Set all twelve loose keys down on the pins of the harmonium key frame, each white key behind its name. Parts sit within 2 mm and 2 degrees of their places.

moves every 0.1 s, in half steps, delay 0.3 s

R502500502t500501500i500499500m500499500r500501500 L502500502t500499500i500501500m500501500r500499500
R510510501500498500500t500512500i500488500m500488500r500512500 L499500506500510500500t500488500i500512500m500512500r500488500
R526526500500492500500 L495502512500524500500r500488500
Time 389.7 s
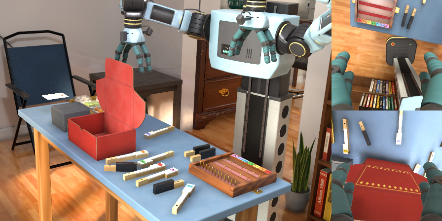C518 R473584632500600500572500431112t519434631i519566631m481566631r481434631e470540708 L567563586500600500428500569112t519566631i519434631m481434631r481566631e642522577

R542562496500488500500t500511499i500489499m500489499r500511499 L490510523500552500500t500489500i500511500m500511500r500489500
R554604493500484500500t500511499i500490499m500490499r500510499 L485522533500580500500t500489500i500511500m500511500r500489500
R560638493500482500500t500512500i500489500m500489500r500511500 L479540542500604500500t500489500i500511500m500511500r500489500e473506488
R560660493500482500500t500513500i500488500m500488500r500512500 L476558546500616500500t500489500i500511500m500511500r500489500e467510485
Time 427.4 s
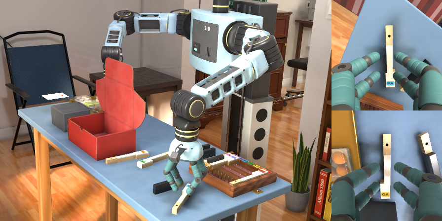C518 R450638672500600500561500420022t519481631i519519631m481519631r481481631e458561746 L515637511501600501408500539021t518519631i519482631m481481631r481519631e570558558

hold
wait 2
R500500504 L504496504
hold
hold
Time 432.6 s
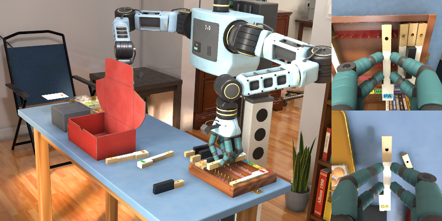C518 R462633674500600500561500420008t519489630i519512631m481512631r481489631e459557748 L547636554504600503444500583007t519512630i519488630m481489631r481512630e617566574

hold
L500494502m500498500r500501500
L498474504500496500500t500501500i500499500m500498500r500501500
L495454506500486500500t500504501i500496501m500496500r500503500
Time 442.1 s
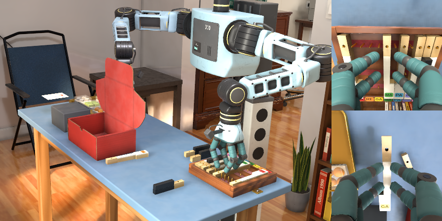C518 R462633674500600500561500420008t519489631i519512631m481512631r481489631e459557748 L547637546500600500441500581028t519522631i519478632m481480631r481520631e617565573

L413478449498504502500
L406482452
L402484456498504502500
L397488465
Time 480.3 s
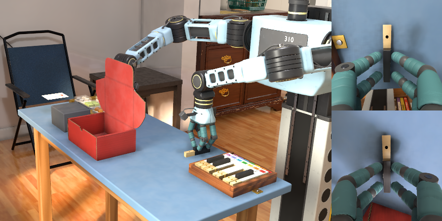C518 R465642656500600500589500454013t519486631i519515631m481514631r481486631e516561707 L534642596500600500449500586013t519514631i519485631m481485631r481516631e581561541

Rt500511494i500482491m500482491r500518491 Lt500494497i500509496m500507497r500493497
Rt500512494i500481490m500480490r500519490 Lt500489495i500517493m500514494r500486494
R502496500m500481491 L502496498t500486494i500521490m500519491r500481491
R502478500i500482491 L502480500
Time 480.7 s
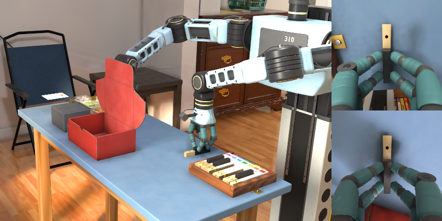C518 R465643656500600500589500454009t519489631i519513631m481513632r481488632e516561707 L534643596500600500449500586010t519513632i519486632m481487631r481513631e581561541

R506458496 L503458494r500483492
R522440474 L514432473502498500500
R544434448 L527416442
R562448423e489484485 L540420404500496500500e530464449
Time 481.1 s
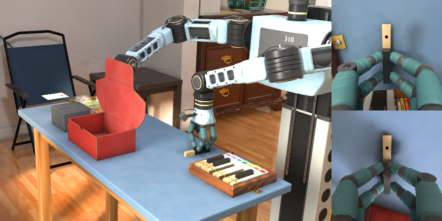C518 R465642656500600500589500454007t519489631i519512631m481512631r481489631e516561707 L533642596500600500449500586007t519511631i519488631m481488631r481511630e581561541

R571468410 L552436373500494498500e578450405
R562488421 L560456354500494500500e598462397
R547498442 L563470346500494500500
R529502467 L567482344500494500500
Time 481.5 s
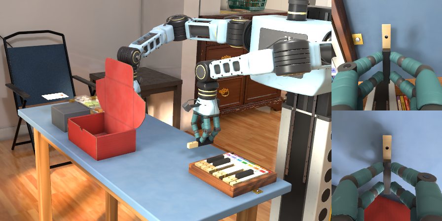C518 R470634650500600500589500454007t519489631i519512631m481512631r481489631e516559708 L536631589500600500448500586007t519511631i519488631m481488631r481512630e585554534

L565494346500492498500
L562506356
L554518375500494498500
L541526410
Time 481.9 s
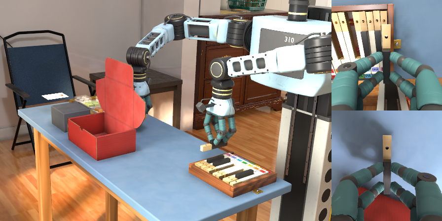C518 R478632639500600500589501454007t519489631i519512631m481512631r481489631e514558704 L545625566499600500446499584007t519511631i519488631m481488631r481512630e601549518

L526530446
L514524475
hold
hold
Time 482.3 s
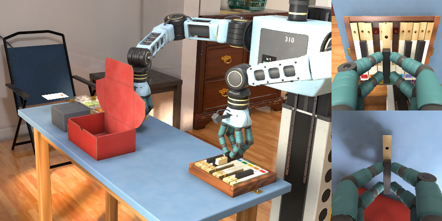C518 R478633638500600500589500454007t519489631i519512631m481512631r481489631e514558704 L553627546500600501443499582007t519511631i519488631m481488631r481512630e617550509

hold
hold
R513494485500488500500 L502502498501498494500
R527488468500472500500 L502506498505498492500
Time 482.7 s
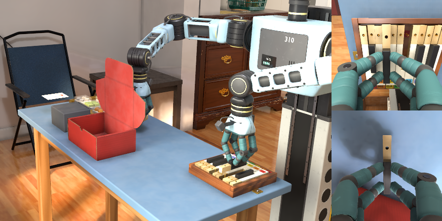C518 R478633639500600500589500454007t519489631i519512631m481512631r481489631e514558704 L554630543500600500443500582007t519511631i519488631m481488631r481512630e619552508

R551482439500446500500 L502512498505498492500
R573476414500424500500 L504516500
R589472394500406500500e468486432 L504520500
R599472383500398500500e465482419 L504522500t500491496i500515493m500514494r500487494
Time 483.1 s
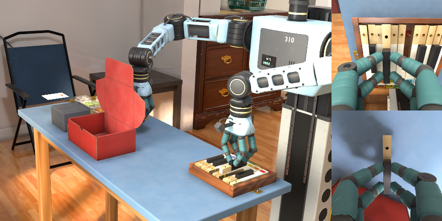C518 R480632636500600500592500461007t519489631i519512631m481512631r481489631e513558703 L554631543503600502442500581007t519511631i519488631m481488631r481512630e618552508

R602474379500394500500 L504522502496502504500t500497499i500505498m500505498r500495498
R604478377500392498500 L504522502493502509500t500501500i500499500m500499500r500501500
R606480377500390498500 L504516502493502509500t500503500i500497500m500497500r500503500
R606482377500390498500 L504508502497502506500t500504500i500496500m500496500r500504500
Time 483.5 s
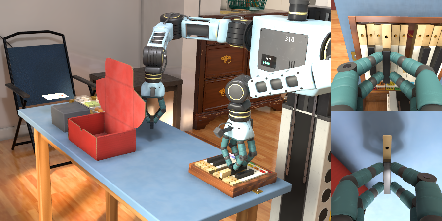C518 R493628620500600500600500509007t519489631i519512631m481512631r481489631e509556695 L555634543504600503442500581007t519511631i519488631m481488631r481512631e617553509

R606486377498390498500
R606488377498390498500e499496366 L504494500m500499500r500501500
R606492377498390498500e510498359 L506480498
R606494377498390500500e522500356 L511464491t500506500i500494500m500495500r500505500
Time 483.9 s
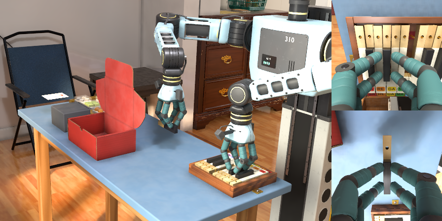C518 R509625601500600501578500563007t519489631i519512631m481512631r481489631e504555677 L555637543501600500443501582014t519515631i519485631m481485631r481515631e617554508

R606496377498390500500e534504359 L539462463t500516500i500484500m500484500r500516500e551476486
R606500377498390500500e545508362 L571470434
R606504377498390498500 L595486410t500510500
R604508379498392498500 L600500405r500505500
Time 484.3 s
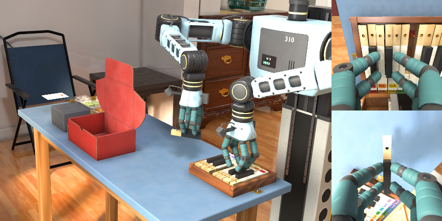C518 R525624581500600501529499596007t519489631i519512631m481512631r481489631e505554656 L556633542500600500443500582022t519519631i519481631m481482631r481518631e619553508

R593518390498402498500 L586508421
R578526407498418498500 L563510442m500499500
R553532437496442500500 L536508469r500501500
R529532465496466500500 L517504489
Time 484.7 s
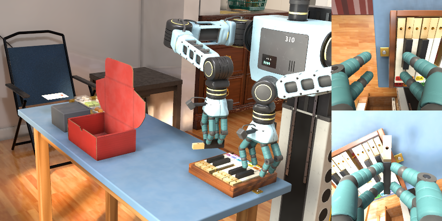C518 R541625562500600501471499596007t519489631i519512631m481512631r481489631e512556634 L569631528500600500443500582048t519532631i519468631m481468631r481531631e635551505

R511524485
R504514496
hold
hold
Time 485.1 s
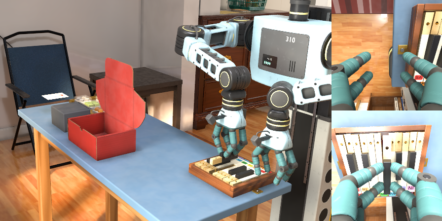C518 R549629552500600501443499582007t519489631i519512631m481512631r481489631e521559622 L575633523500600500443500582049t519532631i519467631m481468631r481532631e645553504

hold
hold
L500498502
hold
R498498504
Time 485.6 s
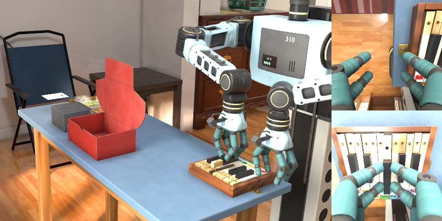C518 R549631551500600500442500581007t519489631i519512631m481512631r481489631e522560621 L575633523500600500443500582049t519532631i519467631m481468631r481532631e645553504

R497500506t500510496m500481490r500519490 L498498504
hold
hold
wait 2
R498498500503500494500
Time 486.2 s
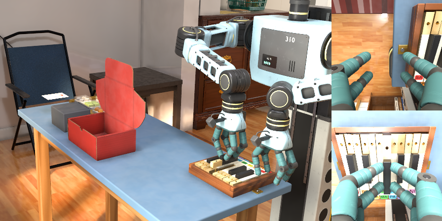C518 R549631551500600500442500581007t519489631i519512631m481512631r481489631e522560621 L575633523500600500443500582049t519532631i519467631m481468631r481532631e645553504

R496500498507498489500
R496506498
R498514500
R500518500
R500520502t500508497i500486494m500485493r500515493
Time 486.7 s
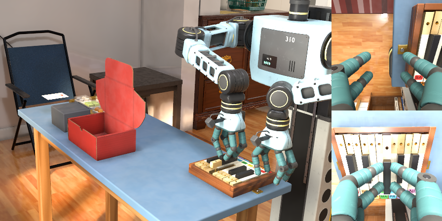C518 R549631551502600501442500581007t519489631i519512631m481512631r481489631e522561621 L575633523500600500443500582049t519532631i519467631m481468631r481532631e645553504

R502520504496500504500t500503499i500495498m500495498r500505498
R504520506493500509500t500499500i500501500m500501500r500499500
R504514506493500509500t500497500i500503500m500503500r500497500
Rt500496500i500504500m500504500r500496500
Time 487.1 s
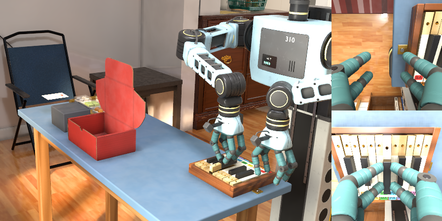C518 R548633551505600503441500581007t519489631i519512631m481512631r481489631e523563620 L575633523500600500443500582049t519532631i519467631m481468631r481532631e645553504

R500500504
R500494504t500498500i500501500m500501500
R498474504m500501500r500498500
R500448502t500494500i500505500m500505500r500494500
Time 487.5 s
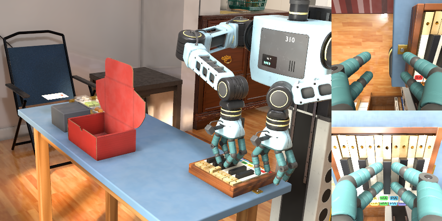C518 R549636551501600500441500581014t519486631i519515631m481515631r481486631e523563621 L575633523500600500443500582049t519532631i519467631m481468631r481532631e645553504

R498416498t500484500i500516500m500516500r500484500
R496394494t500485500
R493402493
R491424491
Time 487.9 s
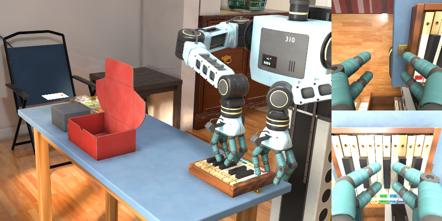C518 R549633551500600500441500581019t519483631i519517631m481517631r481482631e522562621 L575633523500600500443500582049t519532631i519467631m481468631r481532631e645553504

R493456493
hold
hold
hold
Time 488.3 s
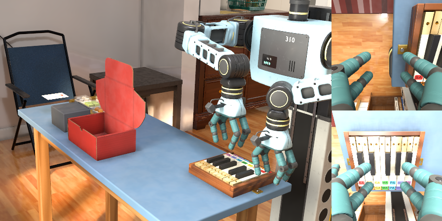C518 R548619550500600500441500581048t519468631i519532631m481532631r481469631e522555622 L575633523500600500443500582049t519532631i519467631m481468631r481532631e645553504

R500498502
hold
L502494502
L510478499
L522456494
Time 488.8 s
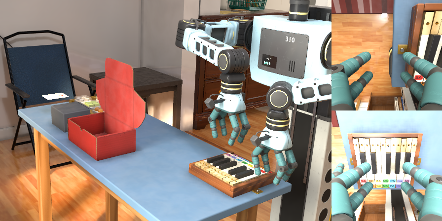C518 R547616549500600500441500581049t519468631i519532631m481532631r481468631e522554621 L575633523500600500443500582049t519532631i519467631m481468631r481532631e645553504

L537428489
L547410486
L545414486
L535432491
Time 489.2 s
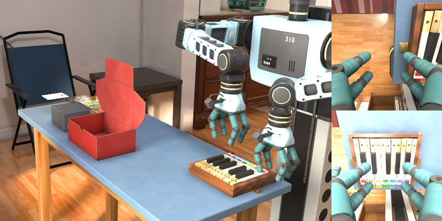C518 R547616549501600500441500581049t519468631i519532631m481532631r481468631e522554621 L577629522500600500443500582049t519532631i519467631m481468631r481532631e647552504

L522458496
hold
hold
hold
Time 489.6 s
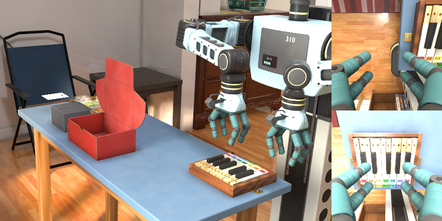C518 R547616549500600500441500581049t519468631i519532631m481532631r481468631e522554621 L583617520500600500443500582049t519532631i519467631m481468631r481532631e657551506

hold
hold
hold
hold
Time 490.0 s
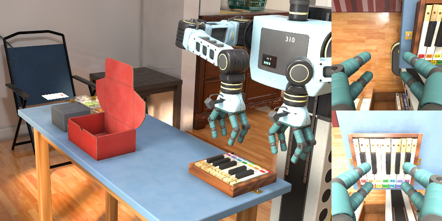C518 R547616549500600500441500581049t519468631i519532631m481532631r481468631e522554621 L584615520500600500443500582049t519532631i519467631m481468631r481532631e658551506

hold
hold
hold
hold
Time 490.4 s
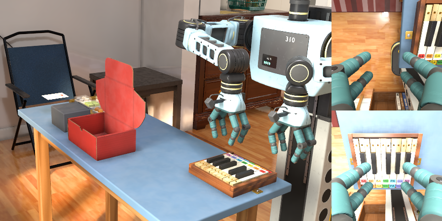C518 R547616549500600500441500581049t519468631i519532631m481532631r481468631e522554621 L584615520500600500443500582049t519532631i519467631m481468631r481532631e658551506

hold
hold
hold
hold
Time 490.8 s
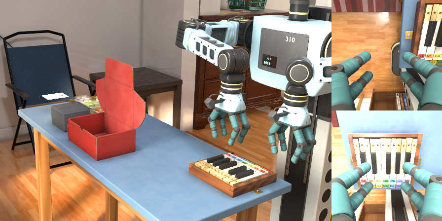C518 R547616549500600500441500581049t519468631i519532631m481532631r481468631e522554621 L584615520500600500443500582049t519532631i519467631m481468631r481532631e658551506

done
